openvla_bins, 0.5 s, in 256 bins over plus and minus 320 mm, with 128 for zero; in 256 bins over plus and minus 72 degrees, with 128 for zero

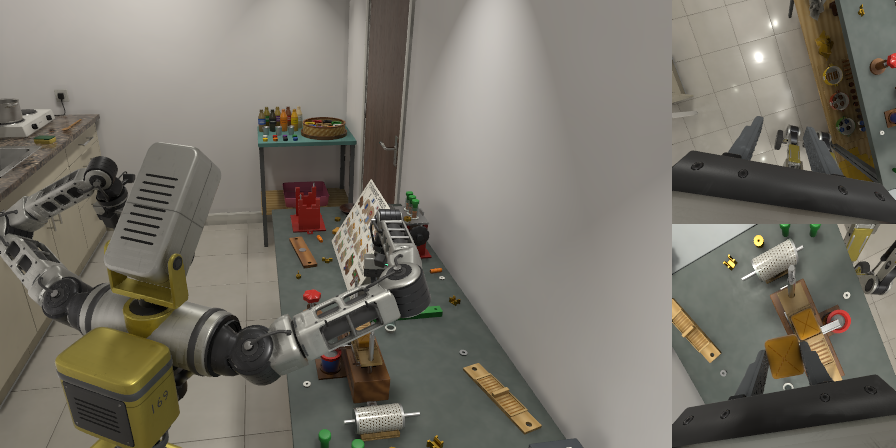R 122 199 1214, -3 98 19, -100 -4 5, 43. L -517 39 1238, 9 74 66, 94 17 -31, 57. Base. Camera 911, 2 -90 -43

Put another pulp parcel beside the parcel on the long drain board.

107 136 148 129 110 120 95 128 128 128 128 128 128 131 128 128 128
